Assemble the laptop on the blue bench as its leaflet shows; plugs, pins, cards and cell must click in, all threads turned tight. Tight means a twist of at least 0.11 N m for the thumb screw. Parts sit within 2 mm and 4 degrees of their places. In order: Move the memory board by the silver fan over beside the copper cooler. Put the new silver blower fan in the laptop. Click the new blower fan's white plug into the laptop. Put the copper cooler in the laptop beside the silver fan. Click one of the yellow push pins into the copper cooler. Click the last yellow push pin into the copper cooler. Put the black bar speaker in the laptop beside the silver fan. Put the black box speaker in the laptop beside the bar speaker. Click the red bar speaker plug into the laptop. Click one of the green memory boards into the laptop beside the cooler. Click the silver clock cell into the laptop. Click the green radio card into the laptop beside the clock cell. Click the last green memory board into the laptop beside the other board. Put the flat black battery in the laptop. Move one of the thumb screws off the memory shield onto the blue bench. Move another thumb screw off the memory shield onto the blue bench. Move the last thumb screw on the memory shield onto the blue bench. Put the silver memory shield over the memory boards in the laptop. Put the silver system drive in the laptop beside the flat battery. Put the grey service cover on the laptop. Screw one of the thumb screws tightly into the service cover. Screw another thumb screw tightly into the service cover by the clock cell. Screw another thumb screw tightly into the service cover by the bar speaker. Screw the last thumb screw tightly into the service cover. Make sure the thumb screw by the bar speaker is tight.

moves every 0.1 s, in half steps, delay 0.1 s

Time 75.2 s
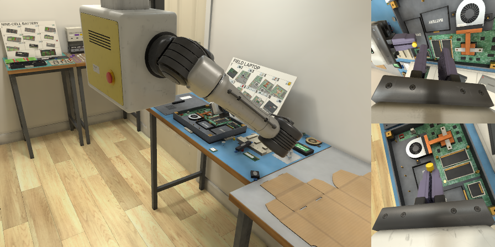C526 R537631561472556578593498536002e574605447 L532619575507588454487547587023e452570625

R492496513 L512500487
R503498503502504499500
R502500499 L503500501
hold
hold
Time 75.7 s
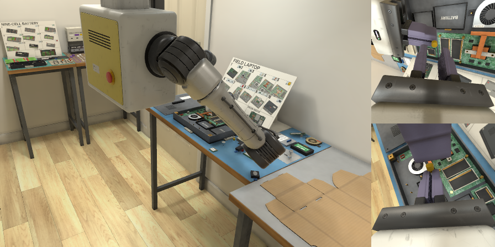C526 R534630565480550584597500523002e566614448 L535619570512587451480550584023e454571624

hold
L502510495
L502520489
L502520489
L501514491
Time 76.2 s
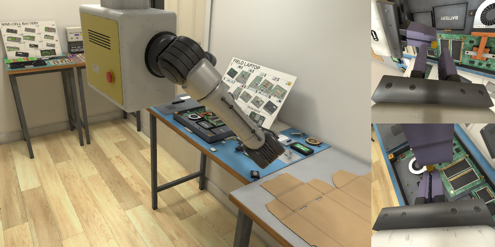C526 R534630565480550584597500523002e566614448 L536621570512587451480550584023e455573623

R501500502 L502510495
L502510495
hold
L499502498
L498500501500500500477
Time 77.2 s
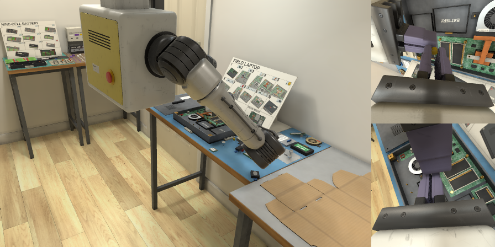C526 R534630565480550584597500523002e566614448 L536624568512587451480550584010e456574622

hold
hold
R500500500500500500513
hold
hold
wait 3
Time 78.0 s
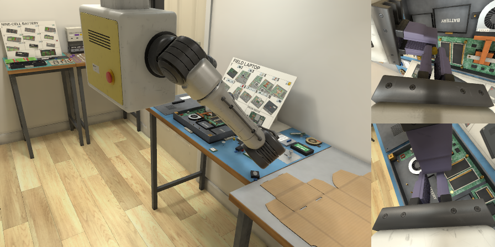C526 R534630565480550584597500523015e566614448 L536624568512587451480550584009e456574622

R501496491
R504486475
R510474456 L499502509504496501500
R515466441 L500504523512492504500e500482506
R521472435493500498500 L499514549522486507500e501474508
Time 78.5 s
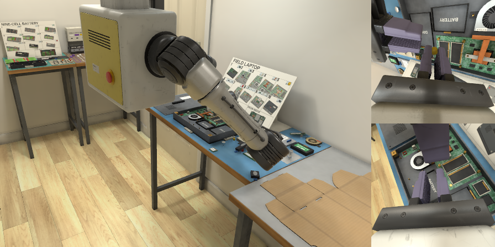C526 R536626558480550584597500523015e568612443 L536624569512588453478548585009e456574623

R531488438479500495500 L497528575534478511500
R543502431465500491500 L495540593540472516500
R558508411454500489500 L493546600543468519500
R569508395445500488500 L494548591541470519500
R572508387442498487500 L495552570531478516500
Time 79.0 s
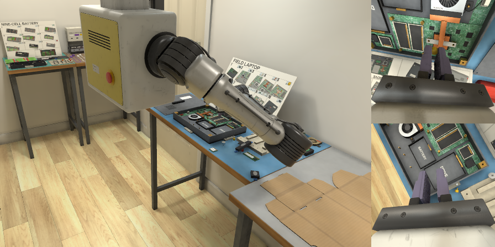C526 R547624538485572567597500523015e577599430 L534634591506599486453515587009e456569624

R572506385440498487500 L497552546521486512500
R572506385440500485500 L496548525511492507500
R570504388441500485500 L498534507
R566504394445500488500 L499516503502500499500
R556504412454500491500
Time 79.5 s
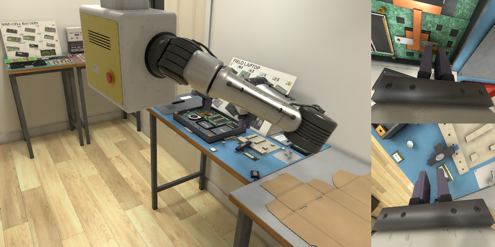C526 R565626508495597522597499523015e584581419 L534645600500600499445500583009e460572622

R541508436466500493500
R524508462479500495500e503484497
R509504484490500497500
R503502497
hold
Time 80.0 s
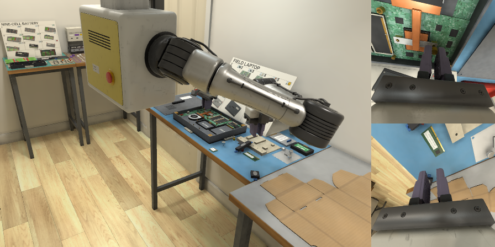C526 R573627496500600500597500523015e585575415 L534645600500600500445500584009e460572622

hold
L501504497
L501508497500498500500
L500512500
L500512500
L500514500
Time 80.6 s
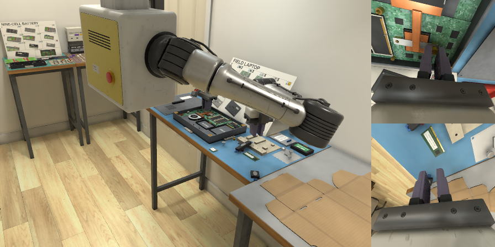C526 R573627496500600500597500523015e585576415 L534646600500600500444500583009e460573622

L500516500
L500518500
L500518500
hold
hold
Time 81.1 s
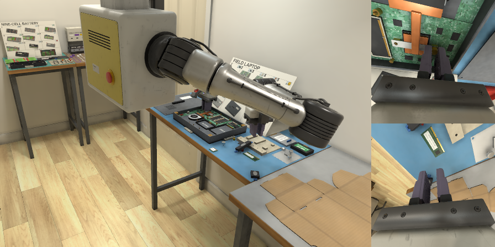C526 R573627496500600500597500523015e585576415 L534647600500600499444500583009e460574621

L500508500
L500500500e503494501
L500498500e503492501
L502496499
L502494499
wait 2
L502494499500500500510
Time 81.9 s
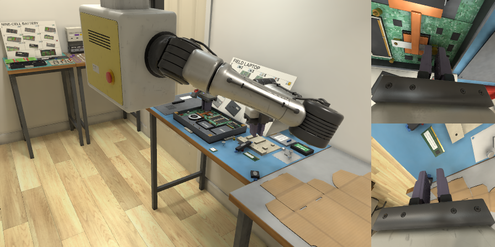C526 R573627496500600500597500523015e585576415 L534647600500600500444500583009e460573621

L502494499500500500508
hold
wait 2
L498502501
L496496499
L498480501
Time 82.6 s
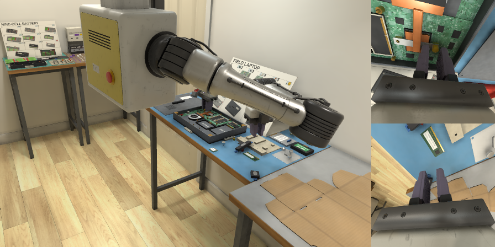C526 R573627496500600500597500523015e585575415 L534646600500600500444500583017e460572622

L501466502
L501464502
L500474500
L500488500
hold
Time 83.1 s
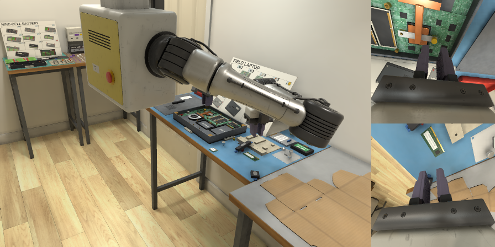C526 R573627496500600500597500523015e585575415 L534639600500600500444500583017e459569623

hold
hold
R495502510500482500504
R491506522500462500500
R487508534500444500500
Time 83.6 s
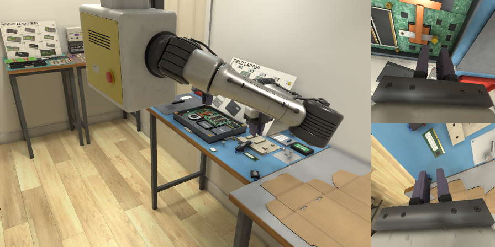C526 R572627497500600500595500532015e585576416 L534639600500600500444500583017e459569623

R484510540500434500500
R481510543500428500500
R482510545500426500500
R482510545500426500500
R482512545500426500500 L500500500
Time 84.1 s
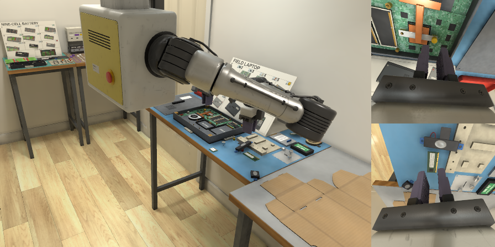C526 R568630508500600500558500581019e587578428 L534639600500600500444500583017e459569623

R482510545500426500500
R481510543500426500500
R481510543502426499500e506494551
R481510543502426499500
R481510543500426500500
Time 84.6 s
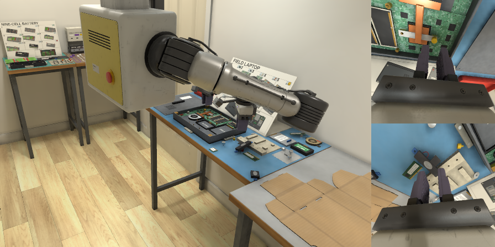C526 R563633520500600500493500600019e589579441 L534639600500600500444500583017e459569623

R481512543500426500500
R483520542500430500500
R486528537500438500500
R490538525500458500500
R494542513500476500500
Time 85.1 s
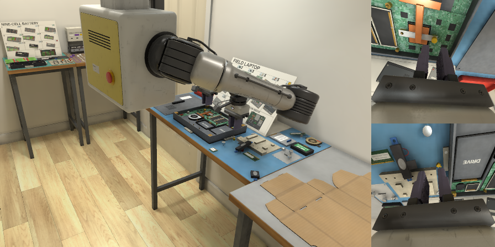C526 R558639531500600500436500577019e588579455 L534639600500600500444500583017e459569623

R497528503
R500510500502498499500
hold
hold
R498518501500498500497
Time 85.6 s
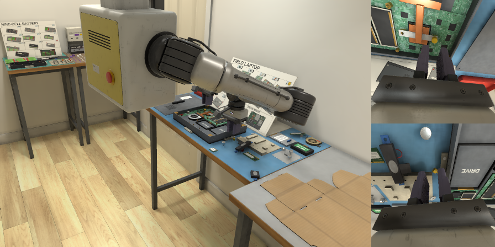C526 R558643531500600500431500573019e587582457 L534639600500600500444500583017e459569623

R498538501500496500500
R498540501500496500500
R500530500
R500520500
R501516497
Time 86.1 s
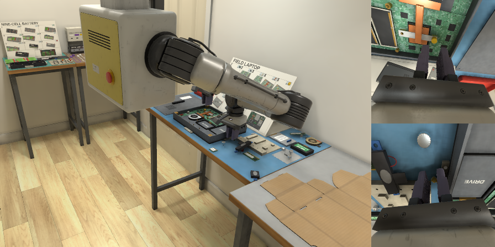C526 R558651532500600500430500571016e585585457 L534639600500600500444500583017e459569623

R500514500
R500514500
hold
R500506500500500500496
hold
hold
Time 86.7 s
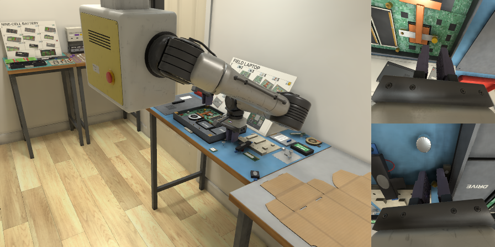C526 R558654531500600500430500571016e585586457 L534639600500600500444500583017e459569623

hold
R501506497500500500497
hold
R503504497499500498497
hold
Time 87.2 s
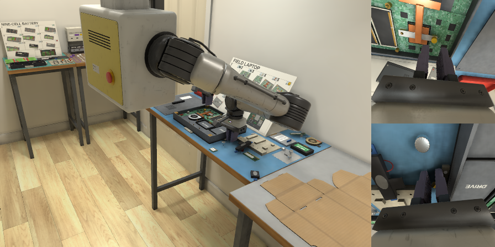C526 R557654532500600501429499571011e585587457 L534639600500600500444500583017e459569623

hold
R503480497 L495478504
R504454499497504499500 L486460515
R501438508500524500500 L466460542
R498442513500546500500 L444474569e432474524
R495460517500564500500 L428482583e420474525
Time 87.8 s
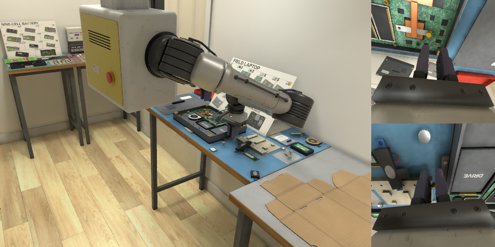C526 R558646532500600500435500576011e586583457 L531633604500600500444500583017e454566625

R496480518498572501500 L425486588e416478520
R497494520498576501500 L427488588e418480514
R499496522500578500500 L427488588
R499500520500578500500 L430490582
R499500520500576500500 L437490573
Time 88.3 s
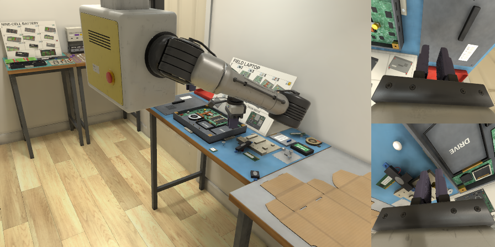C526 R557640537500600500495500600011e584586460 L511629627500600500444500583017e433560630

R499500520500576500500 L449492559
R499500520500576500500e488516515 L463494545
R498502518500576500500e488514515 L481496524
R499500520499578498500
R499500520499578498500
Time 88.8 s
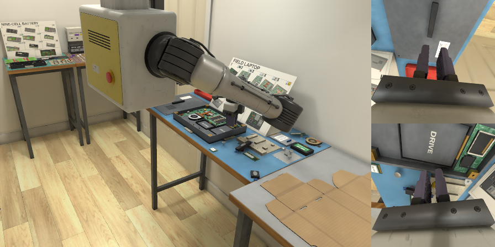C526 R557640542500600500561500579011e581591464 L499627641500600500444500583017e421558630

R499500520500576500500
R497500520500576500500
R499500520500578500500
R499500520500576500500
R499500520502576499500
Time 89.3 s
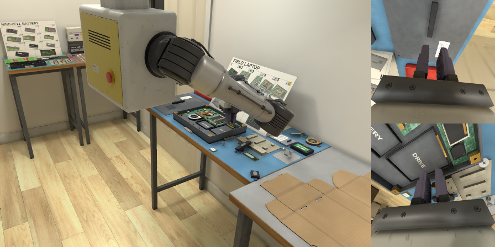C526 R556640548500600499598500520011e576597469 L499627640500600500444500583017e421558630

R497502520500578500500
R496502518500576500500
R498504518500572500500
R500508517500566500500
R498518513500552500500
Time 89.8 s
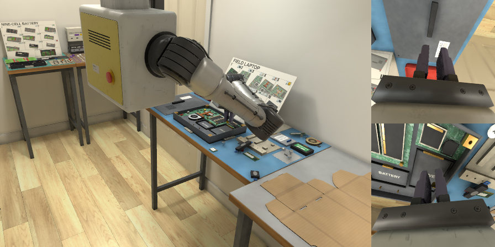C526 R556640553500600500588500452011e570603473 L499627640500600500444500583017e421558630

R499524509500536500500
R499518504500518500500
hold
R500500500
hold
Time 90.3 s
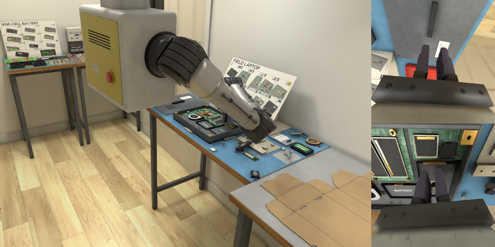C526 R555644555499600500570500429011e566607474 L499627640500600500444500583017e421558630

R499502498500504500500e504496499
R497506492500526500500
R495510487500548500500
R491514482500562500500
R490516483500564500500
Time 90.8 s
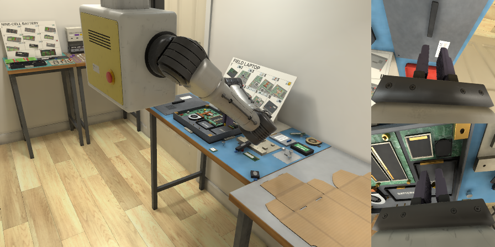C526 R555645553499600500557500418011e565608473 L499627641500600500444500583017e421558630

R493514487500548500500
R497512492500532500500 L501500502
R499510496499516498500
R497510499
R499506498500500500500
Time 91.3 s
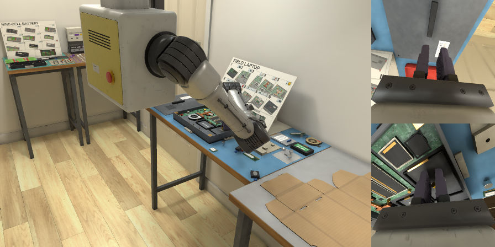C526 R553649550500600500521500402011e561614470 L499627641500600500444500583017e421558630

hold
hold
hold
R501500502500500500508
hold
hold
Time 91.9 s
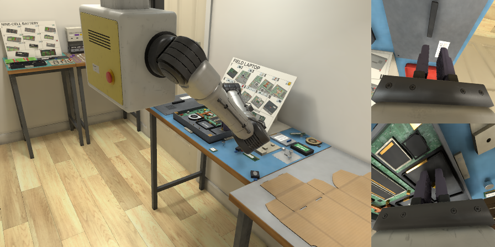C526 R553650550500600500521500402011e561614469 L499627641500600500444500583017e421558630

hold
R498496501
R498482501
R500468500
R502464499e514486503
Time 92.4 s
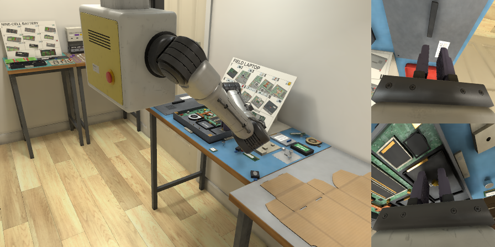C526 R553648550500600500521500402019e561614470 L499627641500600500444500583017e421558630

R502468499e520480503
R500480500e516484503
hold
hold
hold
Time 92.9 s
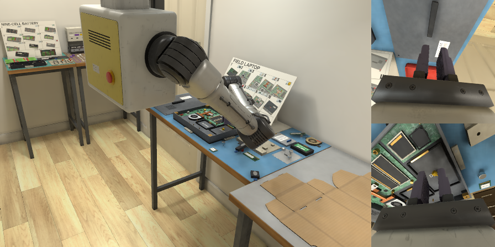C526 R553641550500600500521500402019e564611471 L499627641500600500444500583017e421558630

R497500499500486500496
R496500499500470500500
R493500498500454500500
R491500499500442500500
R491498499500440500500
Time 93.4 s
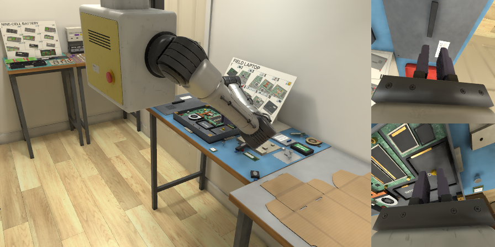C526 R552642550500600500540500408015e566609471 L499627641500600500444500583017e421558630

R491500499500446500500
R496506499500460500500
R497512499500474500500
R497510499500486500500
hold
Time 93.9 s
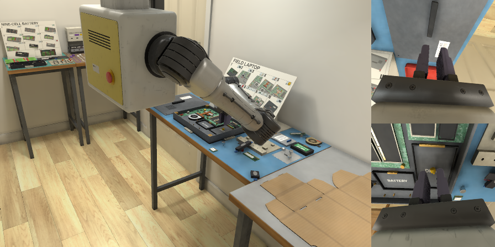C526 R551643550500600500574500433015e568606471 L499627641500600500444500583017e421558630

hold
hold
R490504489500504500500
R477510478500508500500
R474518475500508500500
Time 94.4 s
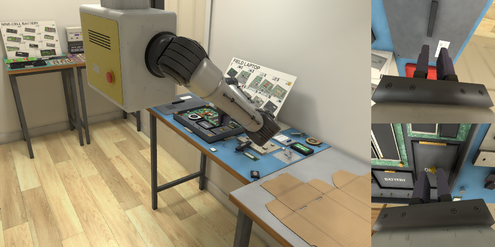C526 R549644548500600500574500433015e568607470 L499627641500600500444500583017e421558630

R482522479500506500500
R492524488
R497522497
R500518500
R500514500
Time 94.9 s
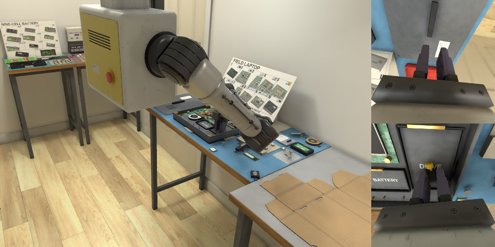C526 R546649545500600500572500431015e566610466 L499627641500600500444500583017e421558630

R500510500
hold
hold
R500500500500500500485
hold
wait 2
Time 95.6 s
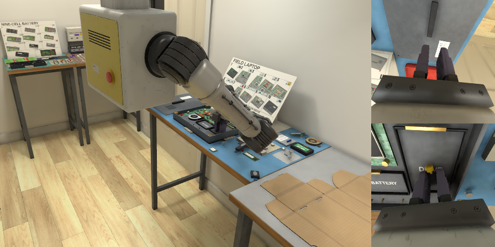C526 R546651545500600500572500431015e565611466 L499627641500600500444500583017e421558630

hold
hold
hold
hold
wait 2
R498480505506494498500e511488502 L505478490497502499500
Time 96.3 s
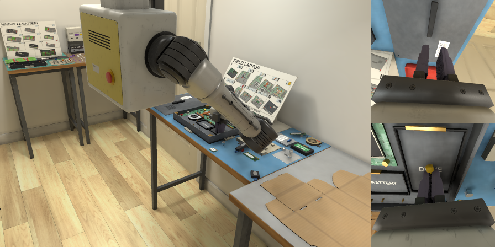C526 R546651545500600500572500431002e566611466 L499627641500600500444500583017e421558630

R496460512513486493500 L514458474495504498505
R495456521524474485500 L533464439487508494500
R489464529535462479500 L549484406482514492500e526502501
R485470531543456476500 L558496384479518488500e539504501
R484474533544454476500 L561498380476516487500
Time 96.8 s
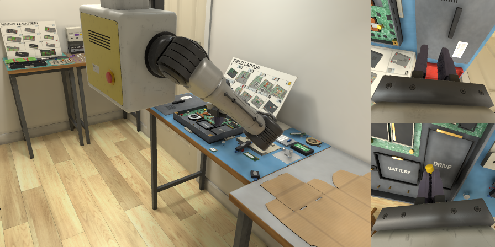C526 R544642550510597522586503449002e569608465 L507621625505599490451511587022e424557630

R483474536548452479500 L562496382476516487500
R481474536550452484500 L560496383477518489500
R479474535550452493500 L559496381475518490500
R478474533550454497500 L559498381476516492500e568522488
R477476531549456500500 L558496388476516492500e569518486
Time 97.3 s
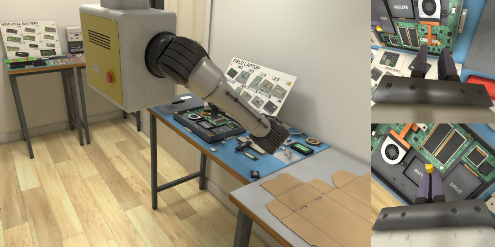C526 R539635559503576565600503492002e572607457 L523620594511594468467534588022e438562629

R478478527545460501500 L554496396478516493500
R484480521537468502500 L544496414481512494500
R488486515528476501500 L532498435485508495500
R494492508515486501500 L516498467
L505500490497502499500
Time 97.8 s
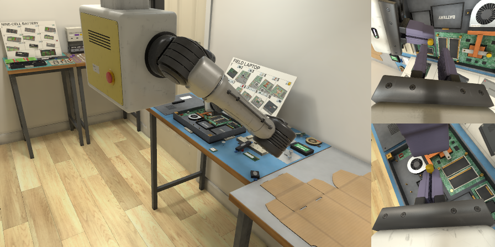C526 R534630565481551584598500522002e574605451 L535619571512587452479550584022e454568625

hold
R498502501500500500500
hold
R500500500 L500502500
L502510495
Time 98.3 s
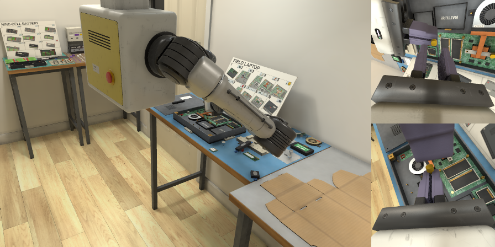C526 R534630565480550584597500523002e574605451 L535619570512586451480550584022e455568625

L504518488
L504518488
L503514490
L500512494
L501510496
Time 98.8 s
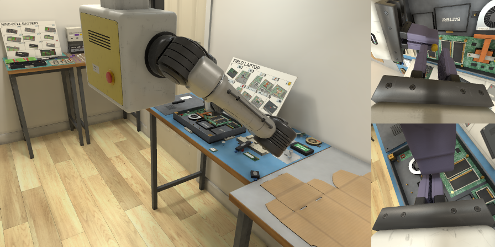C526 R534630565480550584597500523002e574605451 L536623568512586451480550584022e456570624

L501506497
hold
hold
L498500501500500500478
hold
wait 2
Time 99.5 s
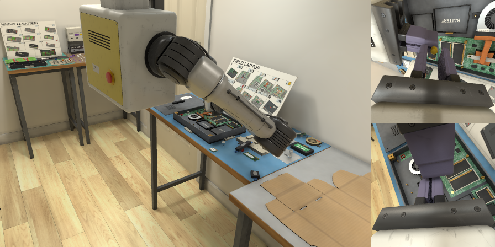C526 R534630565480550584597500523002e574605451 L536624568512586451480550584022e457571623

hold
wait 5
R500500500500500500513
hold
hold
hold
